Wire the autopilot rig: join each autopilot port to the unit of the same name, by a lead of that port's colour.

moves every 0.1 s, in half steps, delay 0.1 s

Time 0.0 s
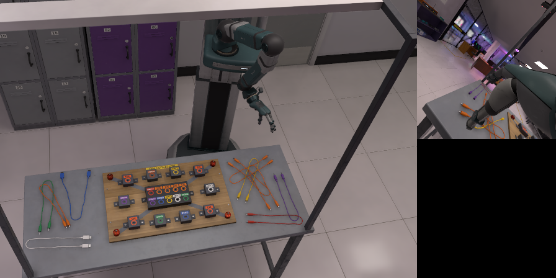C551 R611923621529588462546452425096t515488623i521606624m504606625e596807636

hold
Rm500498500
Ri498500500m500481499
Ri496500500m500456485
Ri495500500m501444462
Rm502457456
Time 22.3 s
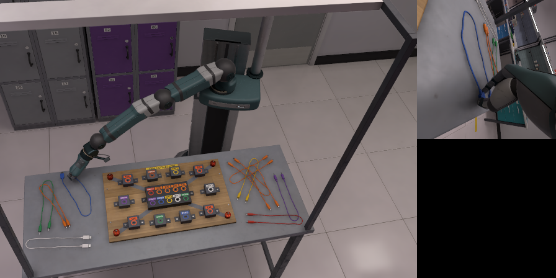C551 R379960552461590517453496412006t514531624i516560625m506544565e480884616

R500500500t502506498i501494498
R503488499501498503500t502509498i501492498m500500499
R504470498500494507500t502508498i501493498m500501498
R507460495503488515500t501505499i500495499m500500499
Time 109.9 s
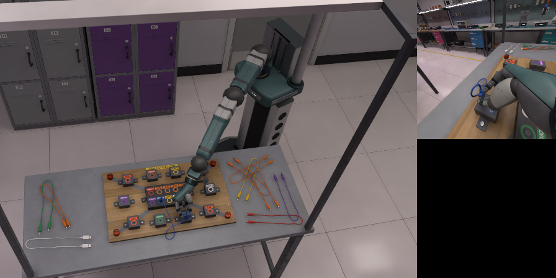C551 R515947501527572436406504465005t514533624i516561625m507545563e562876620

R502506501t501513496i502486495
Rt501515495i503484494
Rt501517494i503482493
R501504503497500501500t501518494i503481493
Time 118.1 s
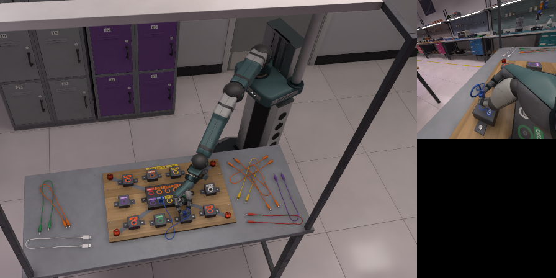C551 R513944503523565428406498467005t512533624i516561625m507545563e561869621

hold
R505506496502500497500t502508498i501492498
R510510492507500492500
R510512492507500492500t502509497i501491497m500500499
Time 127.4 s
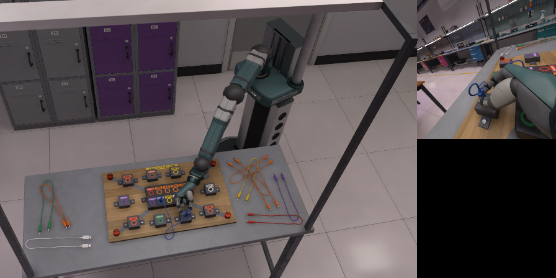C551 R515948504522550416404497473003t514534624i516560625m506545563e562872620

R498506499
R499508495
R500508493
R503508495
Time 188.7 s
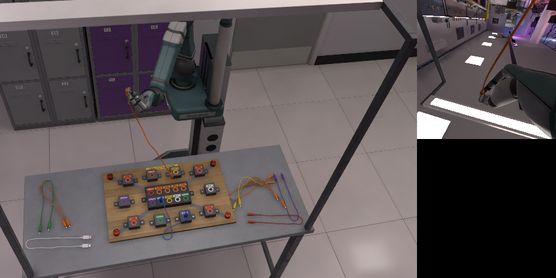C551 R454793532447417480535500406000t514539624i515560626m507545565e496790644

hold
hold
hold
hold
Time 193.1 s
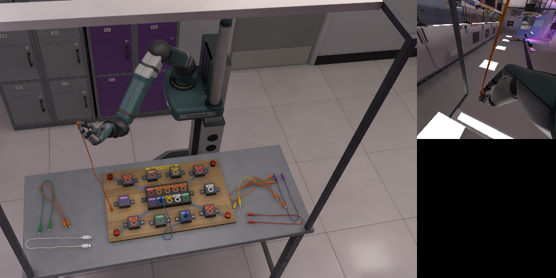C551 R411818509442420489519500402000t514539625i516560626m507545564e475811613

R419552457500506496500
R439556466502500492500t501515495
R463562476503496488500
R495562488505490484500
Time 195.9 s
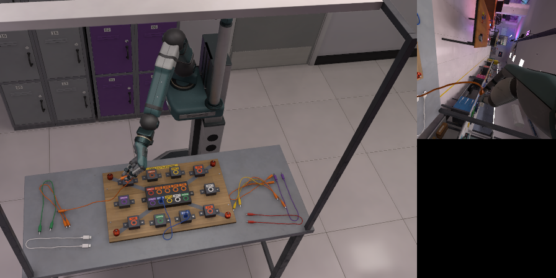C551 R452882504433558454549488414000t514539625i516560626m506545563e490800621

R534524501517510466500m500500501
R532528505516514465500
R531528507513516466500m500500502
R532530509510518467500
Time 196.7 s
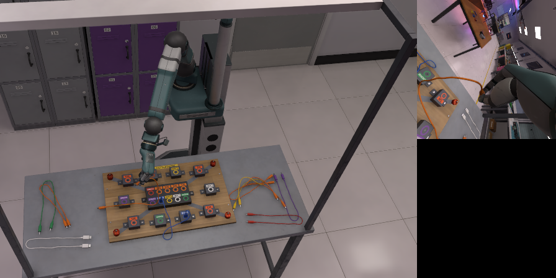C551 R466895508463590478522485403000t514538625i515560626m506545565e491802618

R520532521499524469500
R519532523497524470500
R518530524494526471500
R515530525494526471500
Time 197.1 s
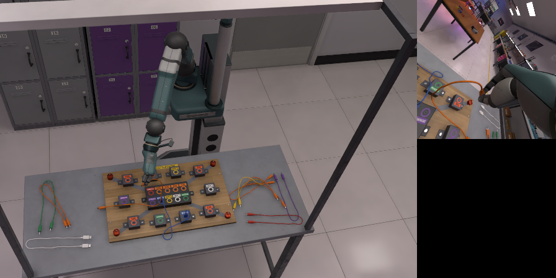C551 R471902512480596482500482402000t514538625i515560626m506545565e492802618

R514530527494526471500
R513532529493526473500
R512532530493526473500
R512532530493526473500
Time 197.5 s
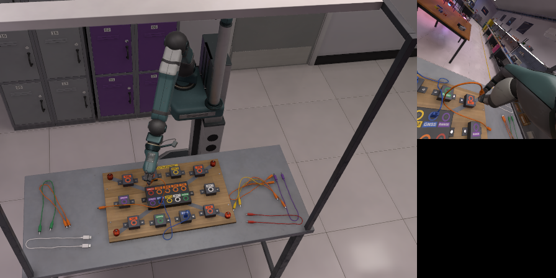C551 R474909518497598480478479405000t514538625i515560626m506545565e492802618

R512532530491526472500
R512534530491526472500
R512534530494526471500
R511534532494526471500
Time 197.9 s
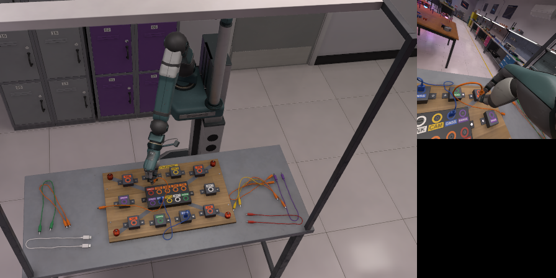C551 R477916524513595473456481412000t514538625i515560626m506545565e492802618

R513536533493524473500
R513538533491524472500
R511544532491524472500
R509558528491522476500
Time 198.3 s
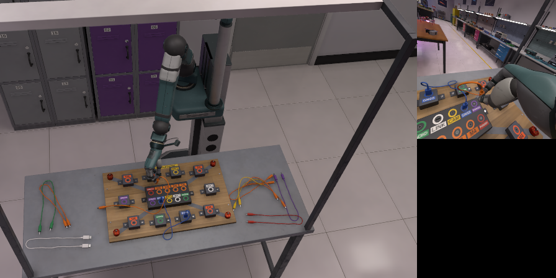C551 R481923530527589464437488423000t514538625i515560626m506545565e491804615

R504570521489518480500
R500574512490512489500
R495566504492506498500
R493548500495502501500
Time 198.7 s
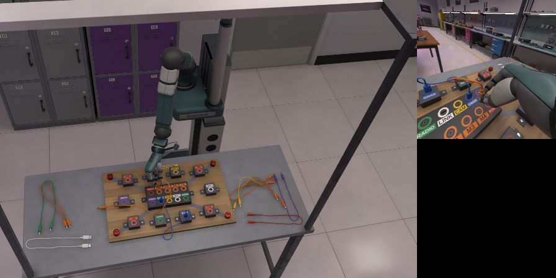C551 R482937533533583455428491431000t514538625i515560626m506545565e489813606

R496530500495500501500
R497514501497500501500
hold
hold
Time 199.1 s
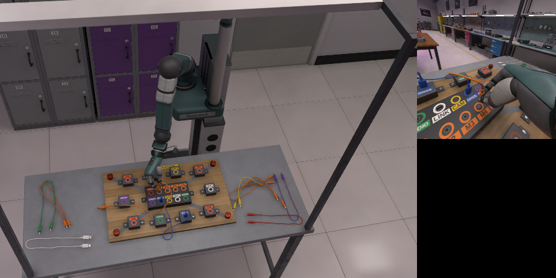C551 R481943533532582452428488432000t514538625i515560626m506545565e487819600

R500500500
R500500500501500498500
R502504501510504492500
R504508505518508485500
R506510506522510483500
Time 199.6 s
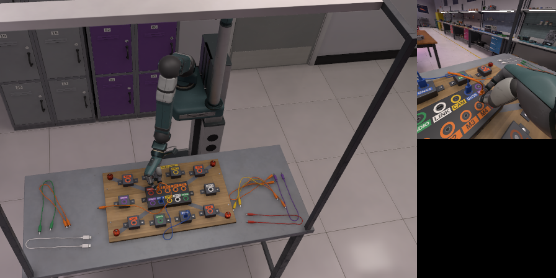C551 R481944533534583455426494433000t514538625i515560626m506545565e487819600

R506512506522510483500i501492498m500500501
R503510502515506490500
R500506500506502497500
R500504500t501508498
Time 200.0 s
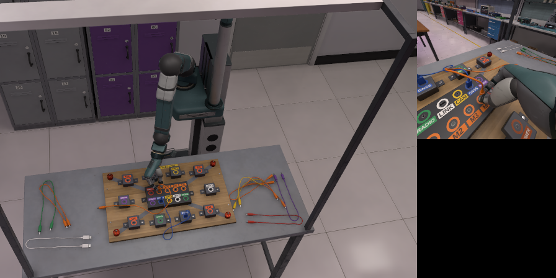C551 R482946534540584464423509437000t514539624i515560626m506544566e488817601

R499504502
R501504503
hold
R499504502t500509497i501490497
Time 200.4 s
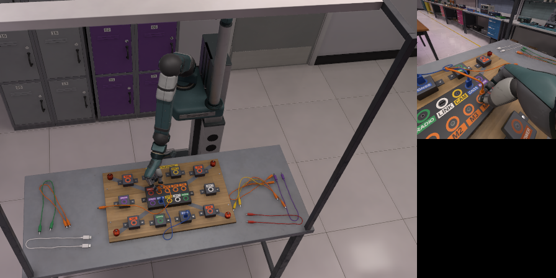C551 R482946535540584464423509437000t515539625i515560626m506545566e488818601

R497504501t501510497i502489497m500500499
R498504499t500511496i502488496m500500498
R499504497t500512496i502487496
R504504498t500513495i502486495m500500498
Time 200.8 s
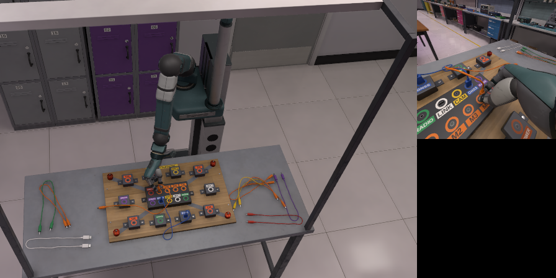C551 R482947534540584464423509437000t515539625i516560626m506545565e488818601

Ri502486495
R502504504
R501504505
R501506503
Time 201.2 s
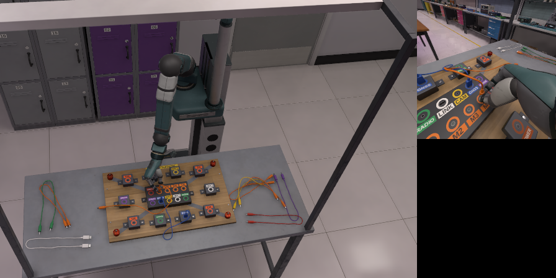C551 R482947534540584464423509437000t514539624i516559626m506545563e488818601

R500506500
R500506500
hold
hold
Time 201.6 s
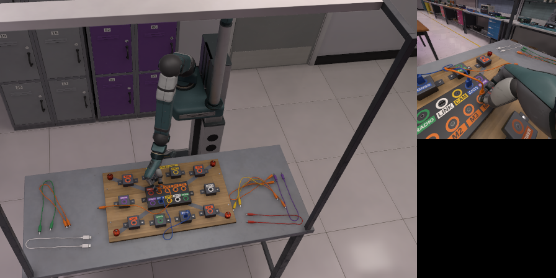C551 R482947534540584463423509437000t514539624i516559626m506545563e488818601

R500500500t501515495i503485495
R500494500
R500490500
R497486498t501511496i501489496m500501499
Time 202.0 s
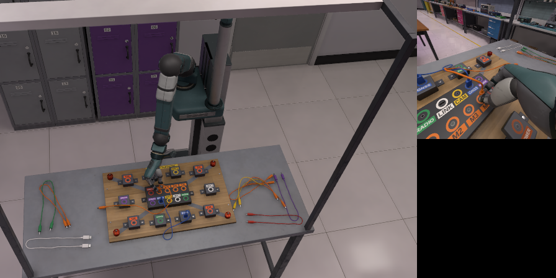C551 R482946534540584464423510437000t514539624i517559626m506545563e488818601

R493484496500502500500t501508498i500492498
R492486493m500500501
Rm500499502
R498498499
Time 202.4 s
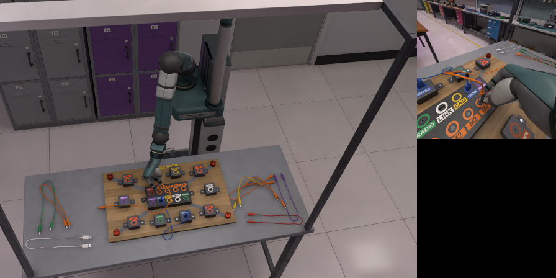C551 R481943533540584464422510438000t514539625i515560627m506545563e488816603

hold
hold
R502504504496498502500
R504508505494494506500
R505510507493492508500t501507498m500500502
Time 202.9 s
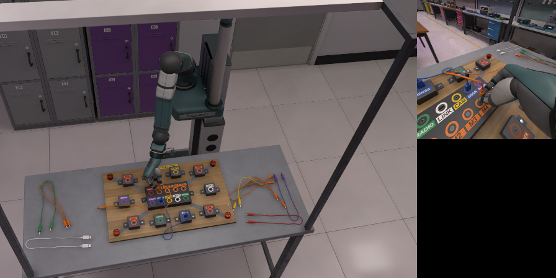C551 R481944534539584463423508437000t514539625i515560627m506544564e488816603

R505510507491494507500
R504508505
R502506501497498501500t502507498
R502506501
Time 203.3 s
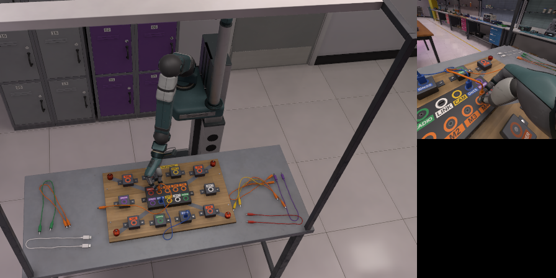C551 R482946535537584460425502434000t514539625i515560627m506544566e488818601

R500506500
R502504501
hold
R499502502t500509497
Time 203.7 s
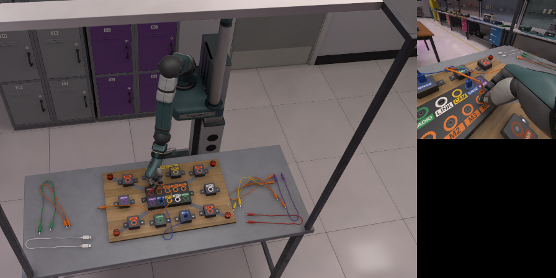C551 R482947535537584460425502434000t515539625i515560627m506544566e487819600

R497502501t501510497i502490497
R497502498t501511496i502489496m500500498
R500502496t501511496i502488496
R502502497t501512496i502488496m500501497
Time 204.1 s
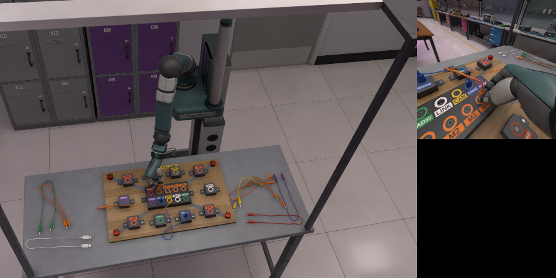C551 R482947535537584460425501434000t515539625i516559626m506544565e487819600

R503502499t501513496i502487496
R502504504
hold
R499504502
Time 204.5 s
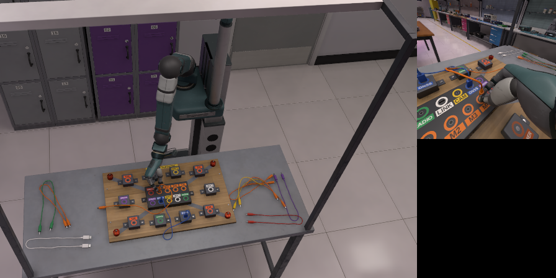C551 R482947535537584460425501434000t515539625i516560626m506545563e488819600

R498504499
R498504499
hold
hold
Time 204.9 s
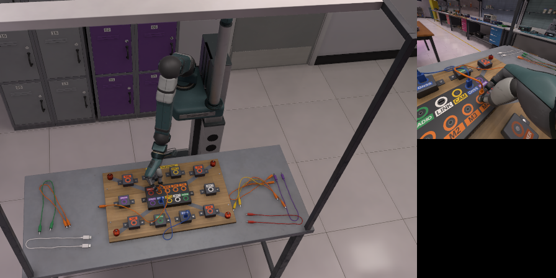C551 R482947535537584460425501434000t515539625i516560626m506545563e487819600

R500500500
R500496500
hold
R502498501t501509497i501490497
R502500504t501506498i500493498m500499501
